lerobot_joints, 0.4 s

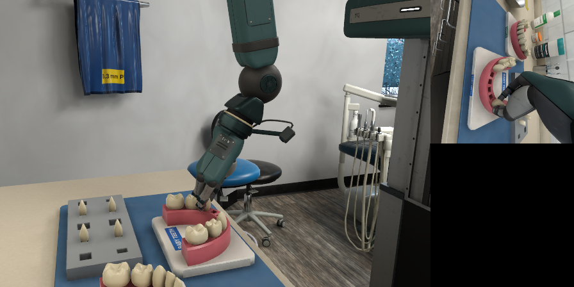R joints 1 68 122 -42 -51, 456 -21 971, 9 -47 -88, 75 61 -25, 5, tips 15 34 124, 16 62 125, 6 45 62. Torso joints 971. Base. Camera 660 630 1248, -31 -92 -24, -95 32 1
{"j1.pos": 0.6, "j2.pos": 68.4, "j3.pos": 121.9, "j4.pos": -41.5, "j5.pos": -51.3, "grip.pos": 5, "thumb_x.pos": 15.0, "thumb_y.pos": 33.6, "thumb_z.pos": 124.2, "index_x.pos": 16.0, "index_y.pos": 62.2, "index_z.pos": 125.2, "middle_x.pos": 6.2, "middle_y.pos": 44.7, "middle_z.pos": 62.3, "t1.pos": 971.0, "forward.pos": 0.0, "left.pos": 0.0, "turn_left.pos": 0.0}

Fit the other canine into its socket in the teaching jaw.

{"j1.pos": 0.8, "j2.pos": 68.4, "j3.pos": 121.9, "j4.pos": -41.5, "j5.pos": -51.5, "grip.pos": 10, "thumb_x.pos": 15.0, "thumb_y.pos": 31.1, "thumb_z.pos": 124.2, "index_x.pos": 15.9, "index_y.pos": 64.7, "index_z.pos": 125.2, "middle_x.pos": 6.1, "middle_y.pos": 44.8, "middle_z.pos": 62.2, "t1.pos": 970.9, "forward.pos": 0.0, "left.pos": 0.0, "turn_left.pos": 0.0}
